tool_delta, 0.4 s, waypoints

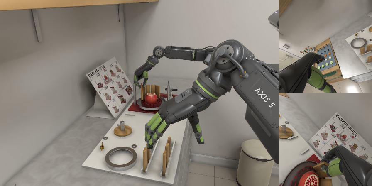R -4 465 1218, 1 100 0, -100 1 4, 5, tips 15 37 124, 23 57 125, 7 58 125, -10 42 56, -22 41 51. L 75 308 442, 0 100 1, 100 0 -9, 96, tips 15 12 123, 21 -106 124, 4 -106 125, -13 -107 122, -28 -104 102. Base. Camera 626, -1 39 92, 100 4 0

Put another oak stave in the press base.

R501500517500500500495t501516495i498491497m499493497r500499501l500500500 L500500500500499501500 B499500500
